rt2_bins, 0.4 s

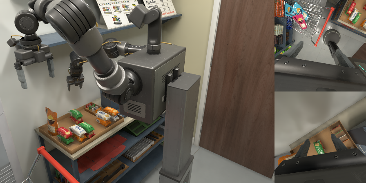R 738 -113 1095, 41 -21 -89, -46 -89 0, 72. L 296 448 1474, 0 0 -100, 0 -100 0, 110. Base. Camera -433 929 1822, 47 -76 -45, -85 -53 0

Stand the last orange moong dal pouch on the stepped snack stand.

0 128 129 128 128 128 128 88 128 128 128 128 128 128 0 117 127 172
